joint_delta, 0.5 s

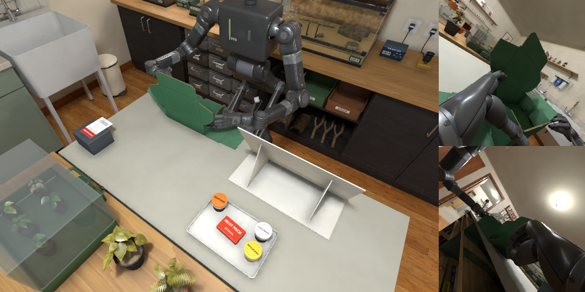R joints 1 34 7 93 130 -73 -104, 408 -234 840, 45 75 -49, -1 55 83, 4, tips 16 41 122, 21 57 124, 4 62 124, -12 63 122, -28 65 109. L joints 11 27 -12 99 115 -41 -6, 468 98 886, -3 -100 -8, -97 5 -23, 96, tips 15 29 112, 21 -123 112, 5 -126 111, -7 -123 111, -29 -118 91. Torso joints 249. Base. Camera 1211 633 1660, -55 -37 -75, -57 82 1

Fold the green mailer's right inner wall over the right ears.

R611492447401482491501513t499490503i500505502m500501501r500500500l500500500 L500501496495499502509500t500499501i500500500m499500500r495502501l500499499 B500500500
